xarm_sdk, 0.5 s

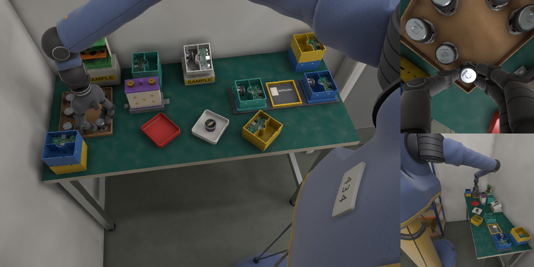R 819 -378 38, 1 -1 -100, -45 -89 0, 29, tips 0 -26 176, 15 25 178, -15 25 178. Base. Camera 286 126 980, 15 -50 -85, -96 -27 -1
arm.set_servo_cartesian([819.5, -378.5, 38.2, 179.8, -0.7, -26.5])
arm.set_gripper_position(161)
arm.move_thumb(0.0, -26.2, 175.8)
arm.move_index(15.2, 25.1, 177.7)
arm.move_middle(-15.2, 25.3, 177.6)
base.move(0.0, 0.0, 0.0)

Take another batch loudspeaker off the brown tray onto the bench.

arm.set_servo_cartesian([814.2, -375.4, 64.7, 179.8, -0.6, -35.1])
arm.set_gripper_position(77)
arm.move_thumb(0.0, -17.6, 173.1)
arm.move_index(15.2, 18.4, 175.7)
arm.move_middle(-15.2, 17.4, 175.7)
